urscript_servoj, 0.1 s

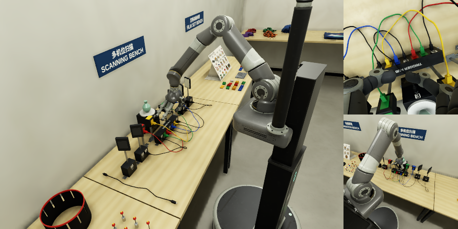R joints 7 40 21 103 -31 41 -68, 619 103 180, 8 5 -100, 13 99 6, 17, tips 0 -22 158, 30 125 157, 0 19 160, -30 124 157. Torso joints 875. Base. Camera -272 1027 956, 60 -60 -52, -74 -67 -8
servoj([0.1228, 0.7039, 0.3681, 1.8056, -0.5356, 0.7081, -1.1797])
rq_move(226)
set_thumb([0.000, -0.022, 0.158])
set_index([0.030, 0.125, 0.157])
set_middle([0.000, 0.019, 0.160])
set_ring([-0.030, 0.124, 0.157])
set_torso([0.875])
set_base([0.000, 0.000, 0.0000])

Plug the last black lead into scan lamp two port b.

servoj([-0.0247, 0.6365, 0.2859, 1.9137, -0.4785, 0.6266, -0.8376])
set_index([0.030, 0.124, 0.158])
set_middle([0.000, 0.020, 0.161])
set_ring([-0.030, 0.125, 0.157])
set_base([0.000, 0.000, -0.0002])
